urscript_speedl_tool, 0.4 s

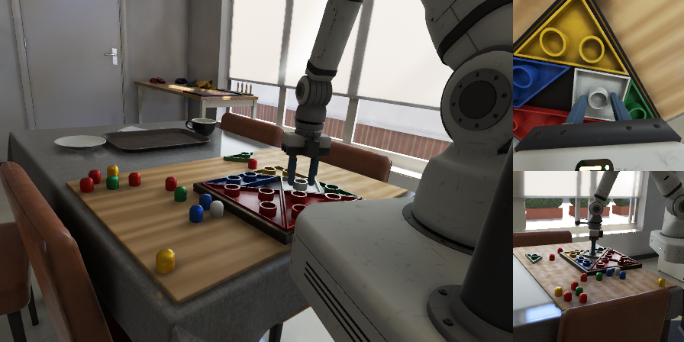R 139 276 783, 0 100 0, 97 0 23, 44. Camera 321, 3 32 95, 100 -9 0

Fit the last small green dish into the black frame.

speedl(in_tool([0.046, -0.014, -0.056, 0.00, 0.00, 0.00]), a=5)
rq_move(144)
